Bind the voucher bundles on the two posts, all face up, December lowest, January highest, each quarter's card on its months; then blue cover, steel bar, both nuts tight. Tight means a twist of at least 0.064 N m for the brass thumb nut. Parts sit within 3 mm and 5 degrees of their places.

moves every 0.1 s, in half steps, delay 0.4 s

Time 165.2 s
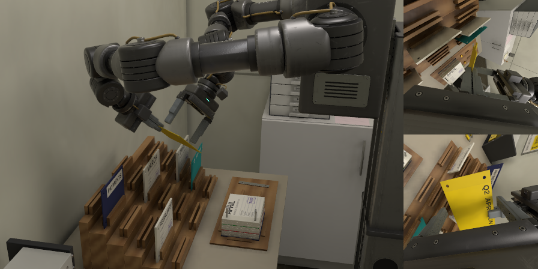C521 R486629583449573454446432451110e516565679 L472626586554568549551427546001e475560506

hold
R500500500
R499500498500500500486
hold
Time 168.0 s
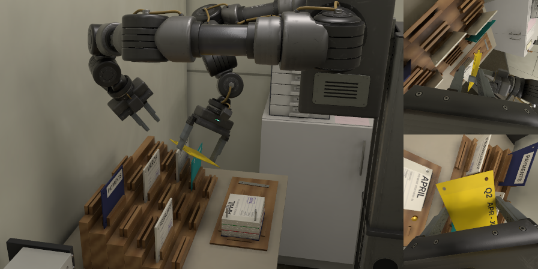C521 R499645580458586472421450465104e506566658 L468623584547582532575444535028e475547514

R547536496506524481500e490496438 L506520515491526526500
R547536494505524479500e496502446 L506518515494526526500
R549536492507524478500 L503518515494526526500
R547536494505522479500e502514462 L503520515493526525500
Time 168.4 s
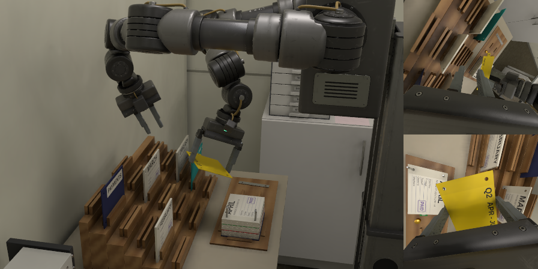C521 R509654579468593482409464478104e503569644 L469627587536591519589460521028e476544522

R548536495505522479500e502510462 L506518518493526525500
R548536495505524479500e506518467 L504520519493526525500
R547536494506522481500 L496538518493524525500
R544534493506520481500 L487556516495520521500
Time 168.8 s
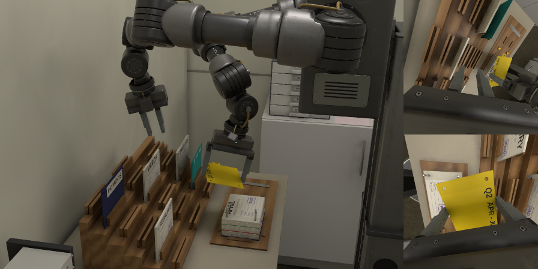C521 R519661578480598491402479494104e502570633 L470632590521597508598479504028e479542530

R535526495504518485500 L481560511496512512500
R525518497502514489500 L480552507499506506500e510532525
R513508498501506494500 L487530502e505516511
L497510500
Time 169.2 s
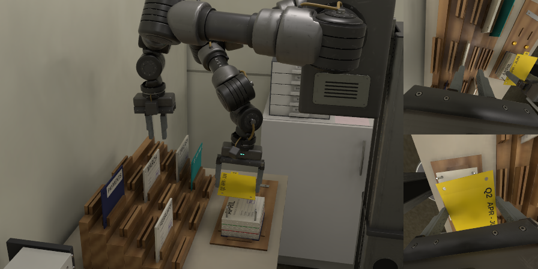C521 R529669577493600498401494510104e503574626 L469638594504600501599496487028e482542538

hold
hold
hold
hold
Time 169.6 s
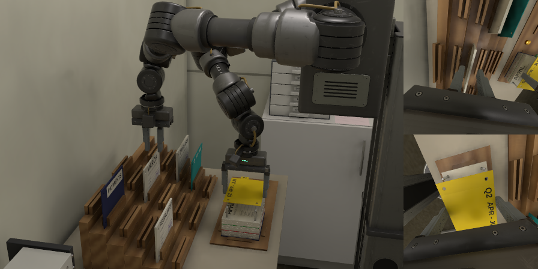C521 R533673577500600500402500518104e505579624 L466647595500600500598500482028e484548544

R498500501
R498500504 L500500500
R500500503
hold
